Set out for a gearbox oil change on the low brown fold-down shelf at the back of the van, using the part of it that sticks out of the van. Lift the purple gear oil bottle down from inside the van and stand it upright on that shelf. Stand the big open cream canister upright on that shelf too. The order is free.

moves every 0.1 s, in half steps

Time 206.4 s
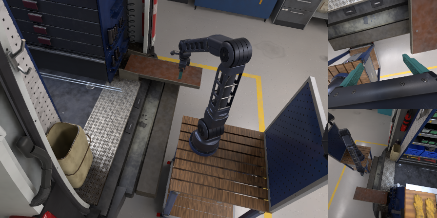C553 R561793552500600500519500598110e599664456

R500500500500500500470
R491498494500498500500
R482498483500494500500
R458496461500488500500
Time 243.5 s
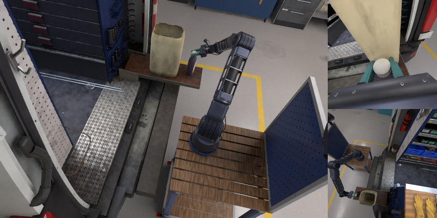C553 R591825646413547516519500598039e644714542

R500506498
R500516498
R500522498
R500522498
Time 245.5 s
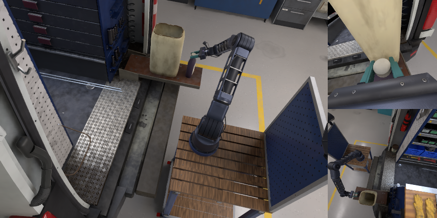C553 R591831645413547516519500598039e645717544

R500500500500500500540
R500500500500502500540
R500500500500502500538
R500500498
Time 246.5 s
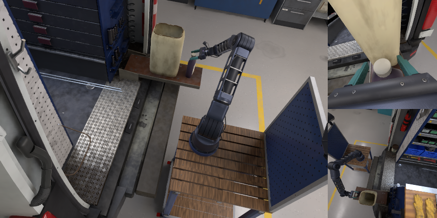C553 R591831645413547517519500598080e645717544

R522482495
R546464491
R567448486
R589432481
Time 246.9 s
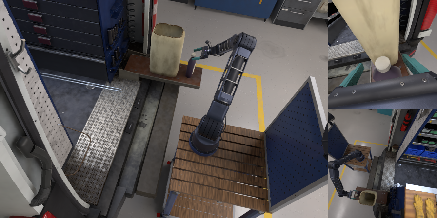C553 R595828645414547517519500598110e646715541

R600422480
R598422479
R589432481
R566446484
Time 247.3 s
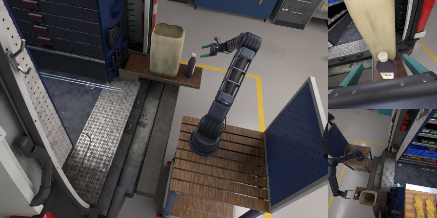C553 R612815641414547517520500598110e650709534

R548464489
R526478494
hold
hold
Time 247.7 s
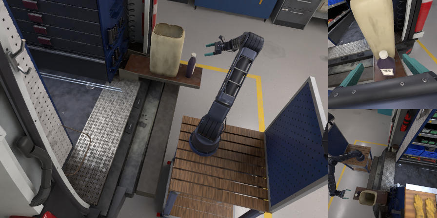C553 R618810640414547517519500598110e651707532

hold
hold
hold
hold
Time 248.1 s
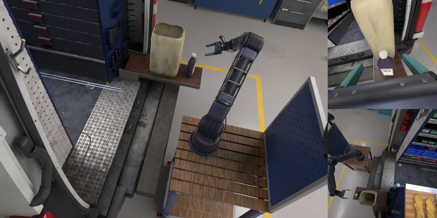C553 R618810640413547517519500598110e651707532

hold
hold
hold
hold
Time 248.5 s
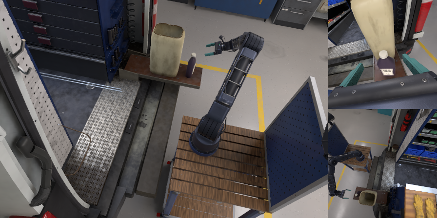C553 R618810640413547517519500598110e651707532

done
